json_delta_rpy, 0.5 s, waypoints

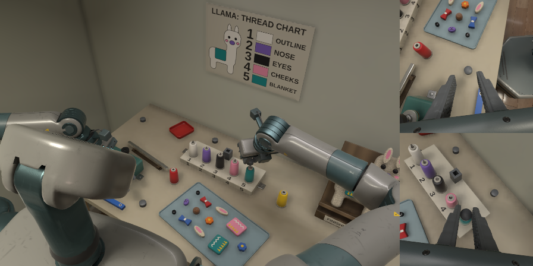R 665 -145 123, 43 25 -86, 50 -86 0, 23. L 466 205 96, 6 -50 -86, -100 -10 -1, 42. Base. Camera -133 -248 921, 71 25 -65, 32 -95 -1

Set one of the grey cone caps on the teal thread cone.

{"right": {"position": {"x": 0.4, "y": -0.4, "z": -0.2}, "rotation": {"roll": 0.1, "pitch": 0.0, "yaw": -0.5}, "grip": 0.00}, "left": {"position": {"x": -2.7, "y": 3.6, "z": -1.1}, "rotation": {"roll": 0.1, "pitch": 0.4, "yaw": -0.4}}, "base": {"forward": -0.2, "left": 0.5, "turn_left": 0.0}}
